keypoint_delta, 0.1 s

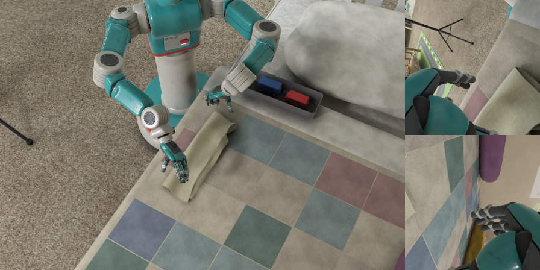R -131 1205 637, -20 78 -60, 85 -17 -50, 62, tips 10 -5 82, 14 68 82, 3 68 83, -8 66 81, -19 67 69. L -4 1203 856, 3 98 -22, 86 -14 -50, 63, tips 10 6 82, 15 -67 83, 4 -68 83, -6 -27 43, -14 -26 39. Camera 1308, -4 85 53, 100 5 0

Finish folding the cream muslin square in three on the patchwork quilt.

R469465522492499505500502500t500497499i500502499m500503500r500504499l500502499 L477467522508495494501501498t500502500i500498499m500498500r500500500l501500500
